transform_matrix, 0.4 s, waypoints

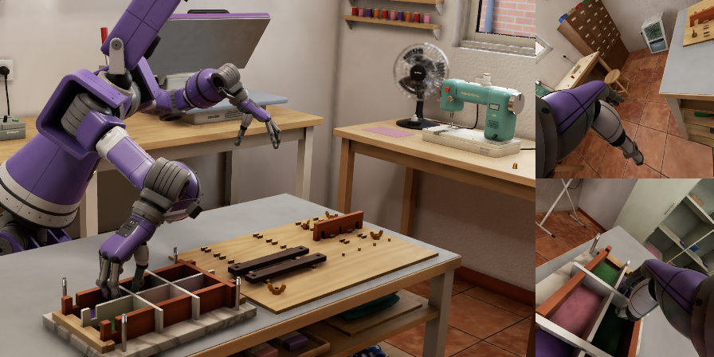R 298 -702 59, -2 1 -100, -64 -77 1, 22, tips 15 28 124, 23 65 125, 6 65 125, -10 40 66. L 455 302 121, 0 0 -100, -100 0 0, 96, tips 15 12 123, 21 -106 124, 4 -106 125, -13 -107 122. Base. Camera 623 -1988 654, -5 96 -27, 100 7 4
right matrix: 0.765 -0.643 -0.021 0.298 -0.643 -0.766 0.009 -0.702 -0.022 0.006 -1.000 0.059; gripper: 0.022; thumb: 0.015 0.028 0.124; index: 0.023 0.065 0.125; middle: 0.006 0.065 0.125; ring: -0.010 0.040 0.066
left matrix: 0.002 -1.000 -0.002 0.455 -1.000 -0.002 0.001 0.302 -0.001 0.002 -1.000 0.121; gripper: 0.096; thumb: 0.015 0.012 0.123; index: 0.021 -0.106 0.124; middle: 0.004 -0.106 0.125; ring: -0.013 -0.107 0.122
base: 0.000 0.000 0.000

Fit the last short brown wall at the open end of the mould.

right matrix: 0.773 -0.634 -0.011 0.308 -0.634 -0.773 -0.008 -0.702 -0.003 0.014 -1.000 0.153
